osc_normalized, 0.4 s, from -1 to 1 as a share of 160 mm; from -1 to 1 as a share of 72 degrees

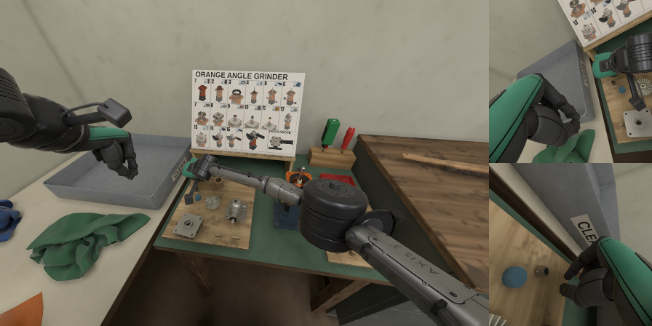R 634 184 30, 47 -14 -87, 39 92 6, 0, tips 15 36 125, 16 57 125, 6 44 74, -10 40 66, -21 39 59. L 426 254 263, 1 0 -100, -99 -12 -1, 0, tips 14 -38 123, 19 -49 125, 7 -44 68, -10 -41 61, -22 -40 55. Base. Head 0 31. Camera 154 0 516, 77 0 -64, 0 -100 0

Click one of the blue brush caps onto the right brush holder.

[-0.055, 0.000, 0.022, 0.000, 0.000, -0.035, 0.93, -0.001, -0.025, -0.006, 0.001, 0.026, 0.002, 0.000, 0.000, 0.000, 0.000, 0.000, 0.000, 0.000, 0.000, 0.000, 0.000, 0.000, 0.000, 0.000, 0.000, 0.000, 1.00, 0.000, 0.000, 0.000, 0.000, 0.000, 0.000, 0.000, 0.000, 0.000, 0.000, 0.000, 0.000, 0.000, 0.000, 0.000, 0.000, 0.000, 0.000, 0.000, 0.000]
